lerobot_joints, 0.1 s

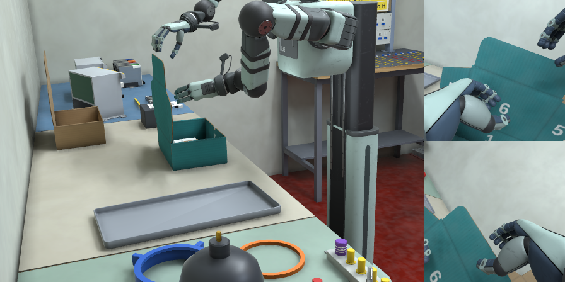R joints 166 -14 12 123 -12 26 2, 528 -25 338, 43 19 -88, 82 33 47, 40, tips 12 13 105, 18 66 106, 3 66 106, -11 66 102. L joints 107 20 22 129 -70 67 -29, 497 27 213, 49 -81 -34, -86 -50 -4, 26, tips 13 -19 104, 18 -58 105, 3 -59 105, -10 -59 102. Torso joints 772. Base. Camera 824 1570 537, -25 -92 -29, -96 27 -5
{"right_j1.pos": 166.0, "right_j2.pos": -13.9, "right_j3.pos": 12.2, "right_j4.pos": 123.4, "right_j5.pos": -12.1, "right_j6.pos": 26.2, "right_j7.pos": 1.5, "right_grip.pos": 50, "right_thumb_x.pos": 12.3, "right_thumb_y.pos": 13.2, "right_thumb_z.pos": 104.8, "right_index_x.pos": 17.6, "right_index_y.pos": 65.7, "right_index_z.pos": 105.5, "right_middle_x.pos": 3.5, "right_middle_y.pos": 65.8, "right_middle_z.pos": 105.6, "right_ring_x.pos": -10.5, "right_ring_y.pos": 65.8, "right_ring_z.pos": 101.8, "left_j1.pos": 107.0, "left_j2.pos": 20.1, "left_j3.pos": 22.2, "left_j4.pos": 128.9, "left_j5.pos": -69.5, "left_j6.pos": 67.1, "left_j7.pos": -29.0, "left_grip.pos": 33, "left_thumb_x.pos": 12.7, "left_thumb_y.pos": -19.3, "left_thumb_z.pos": 104.5, "left_index_x.pos": 17.5, "left_index_y.pos": -57.8, "left_index_z.pos": 105.1, "left_middle_x.pos": 3.4, "left_middle_y.pos": -58.7, "left_middle_z.pos": 105.0, "left_ring_x.pos": -10.1, "left_ring_y.pos": -59.4, "left_ring_z.pos": 102.1, "t1.pos": 772.5, "forward.pos": 0.0, "left.pos": 0.0, "turn_left.pos": 0.0}

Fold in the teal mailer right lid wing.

{"right_j1.pos": 163.2, "right_j2.pos": -15.6, "right_j3.pos": 19.1, "right_j4.pos": 118.5, "right_j5.pos": -0.4, "right_j6.pos": 25.9, "right_j7.pos": 9.2, "right_grip.pos": 50, "right_thumb_x.pos": 12.4, "right_thumb_y.pos": 13.6, "right_thumb_z.pos": 104.8, "right_index_x.pos": 17.6, "right_index_y.pos": 65.1, "right_index_z.pos": 105.5, "right_middle_x.pos": 3.5, "right_middle_y.pos": 65.2, "right_middle_z.pos": 105.5, "right_ring_x.pos": -10.5, "right_ring_y.pos": 65.3, "right_ring_z.pos": 101.8, "left_j1.pos": 95.7, "left_j2.pos": 24.1, "left_j3.pos": 29.5, "left_j4.pos": 124.4, "left_j5.pos": -83.7, "left_j6.pos": 62.0, "left_j7.pos": -42.7, "left_grip.pos": 33, "left_thumb_x.pos": 12.6, "left_thumb_y.pos": -19.6, "left_thumb_z.pos": 104.5, "left_index_x.pos": 17.5, "left_index_y.pos": -58.3, "left_index_z.pos": 105.2, "left_middle_x.pos": 3.4, "left_middle_y.pos": -59.0, "left_middle_z.pos": 105.0, "left_ring_x.pos": -10.2, "left_ring_y.pos": -59.3, "left_ring_z.pos": 102.1, "t1.pos": 773.4, "forward.pos": 0.1, "left.pos": 0.0, "turn_left.pos": 0.0}
